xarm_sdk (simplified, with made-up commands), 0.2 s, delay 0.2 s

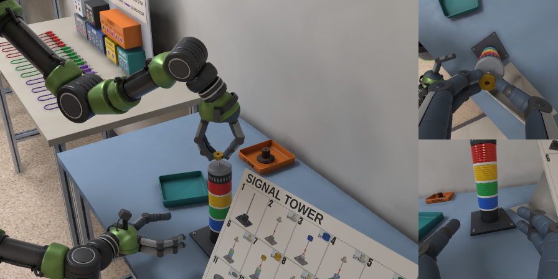R 548 -132 76, 93 35 -8, 35 -94 1, 85, tips 0 -52 145, 12 50 147, -12 50 147. L 665 -91 261, -3 1 -100, 98 -17 -3, 17, tips 0 18 145, 12 -15 147, -12 -16 146. Base. Camera 653 -1173 923, -1 87 -50, 100 -1 -3
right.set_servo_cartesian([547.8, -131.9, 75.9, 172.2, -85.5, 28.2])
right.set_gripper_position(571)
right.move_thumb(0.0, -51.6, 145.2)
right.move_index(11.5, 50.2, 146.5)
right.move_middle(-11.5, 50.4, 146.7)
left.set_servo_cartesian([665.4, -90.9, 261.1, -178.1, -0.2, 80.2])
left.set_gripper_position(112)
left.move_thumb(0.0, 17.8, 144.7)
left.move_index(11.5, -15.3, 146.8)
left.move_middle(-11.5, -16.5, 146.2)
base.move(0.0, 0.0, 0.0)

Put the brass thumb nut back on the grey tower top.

right.set_servo_cartesian([547.7, -131.8, 76.0, 172.1, -85.5, 28.3])
right.move_thumb(0.0, -51.6, 145.0)
right.move_index(11.5, 50.3, 146.4)
right.move_middle(-11.5, 51.2, 146.3)
left.set_servo_cartesian([666.7, -88.4, 258.2, -177.6, -0.8, 80.2])
left.set_gripper_position(10)
left.move_thumb(0.0, 8.4, 141.5)
left.move_index(11.5, -6.3, 143.8)
left.move_middle(-11.5, -8.3, 143.2)
base.move(-0.1, -0.1, 0.0)
